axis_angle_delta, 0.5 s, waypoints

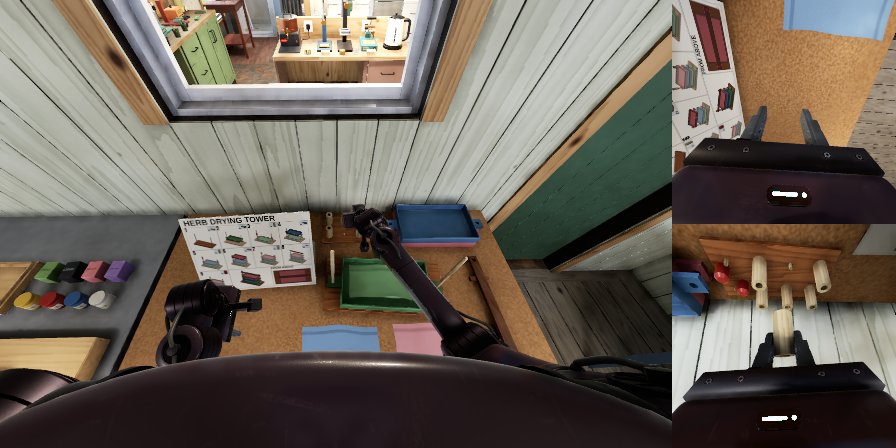R 630 -65 189, 68 13 -72, -19 98 0, 26. L 257 251 231, 6 0 -100, -100 0 -6, 48. Base. Head 0 54. Camera 127 1 842, 58 0 -82, 0 -100 0

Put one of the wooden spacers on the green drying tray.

right position: -8.6 -10.7 8.8; rotation: 0.02 0.01 -1.00 11.1; gripper: 2.1
left position: 0.0 0.0 0.0
base: 0.0 0.0 0.0
